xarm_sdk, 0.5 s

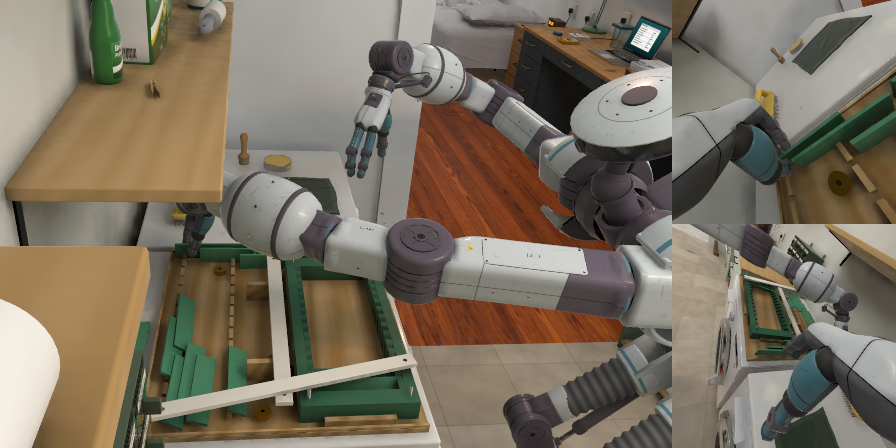R 562 -397 193, 0 0 -100, 58 82 0, 119, tips 21 -14 152, 34 130 154, 9 130 155. L 973 -250 48, 20 -8 -98, 0 100 -9, 16, tips 21 -40 153, 30 -76 155, 6 -77 155. Base. Camera 873 1059 825, -14 -87 -48, -99 12 7
right.set_servo_cartesian([561.6, -397.2, 193.5, -179.9, 0.1, 144.8])
right.set_gripper_position(850)
right.move_thumb(21.4, -13.7, 151.9)
right.move_index(34.0, 130.2, 153.5)
right.move_middle(8.9, 130.2, 154.5)
left.set_servo_cartesian([972.5, -249.5, 48.4, -174.9, 11.8, -179.0])
left.set_gripper_position(115)
left.move_thumb(20.9, -39.9, 152.9)
left.move_index(29.8, -76.1, 154.6)
left.move_middle(6.1, -76.6, 154.9)
base.move(0.0, 0.0, 0.0)

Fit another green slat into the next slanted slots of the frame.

right.set_servo_cartesian([561.4, -397.1, 193.4, -180.0, 0.1, 144.8])
right.move_thumb(21.2, -13.5, 151.9)
right.move_index(34.0, 130.3, 153.7)
left.set_servo_cartesian([972.0, -249.2, 48.7, -175.0, 11.8, -179.0])
left.set_gripper_position(44)
left.move_thumb(20.9, -43.9, 152.9)
left.move_index(29.8, -71.0, 154.6)
left.move_middle(6.1, -70.5, 154.4)
base.move(-0.1, 0.0, 0.0)
